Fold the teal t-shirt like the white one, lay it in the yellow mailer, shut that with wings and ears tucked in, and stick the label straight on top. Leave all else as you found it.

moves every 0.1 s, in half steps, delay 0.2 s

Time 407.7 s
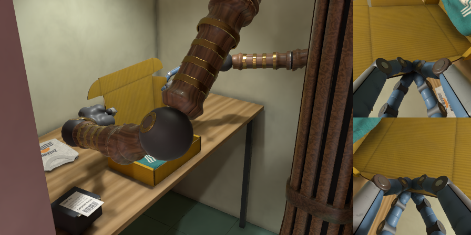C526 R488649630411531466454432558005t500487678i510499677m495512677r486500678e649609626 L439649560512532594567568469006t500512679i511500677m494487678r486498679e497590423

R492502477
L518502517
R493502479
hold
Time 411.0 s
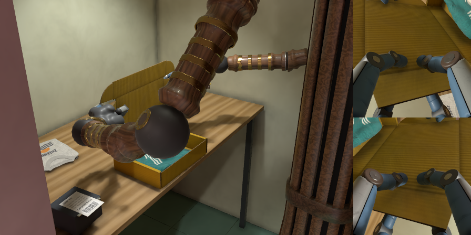C526 R487651623416531454447433552030t500475679i525500679m500525679r476500679e645609627 L446651565515531594566567467030t500525679i525500679m500475679r476500679e494589423

R484498527e473494515 L472500511
R480500526e469494514 L472500511
R479500525502500501500e467492516 L473498509499498502500
R479500523e466492518 L473498509
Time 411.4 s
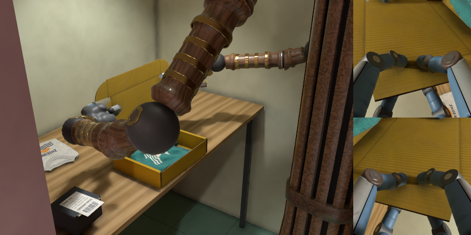C526 R483651629416531455448433552030t500475679i525500679m500525679r476500679e639608630 L438651568517531594566567466030t500525679i525500679m500475679r475500679e488589429

R479498523500500500500 L474498512500498500500
R478498521499498502500 L474498512
R476498520 L476498510500498500500
R478498519 L477498508499496502500e481498516
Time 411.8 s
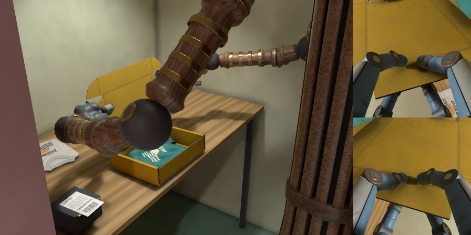C526 R478651634416531455447433551030t500475679i525500679m500525679r476500679e632606634 L432651570517531594566567466031t500525679i525500679m500475679r475500679e485590433

R483496518 L481496507
R490498514500500500500 L485496502
R497496512 L490496499t500499499
R507498506 L498496493
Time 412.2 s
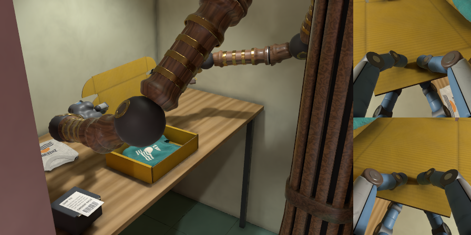C526 R473651638417530454447432551030t500475679i525500679m500525679r476500679e627605636 L427651572515531594566567467031t500525679i525500679m500475679r475500679e482589435

R517498505 L504498485
R529496500 L511498476
R534496497e525500501 L516496471t500501501
R535498499e525498501 L517496469
